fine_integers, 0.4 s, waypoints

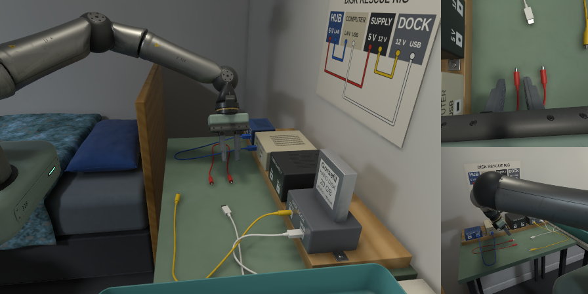R 590 186 70, 2 -47 -88, -100 -4 0, 28. Base. Camera 464 -546 455, 12 90 -43, 99 -13 1
59006,18627,6968,19931,-19083,4998,2765,0,0,0

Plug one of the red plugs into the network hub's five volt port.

58754,17540,1641,19831,-19171,4971,2765,7,6,-4
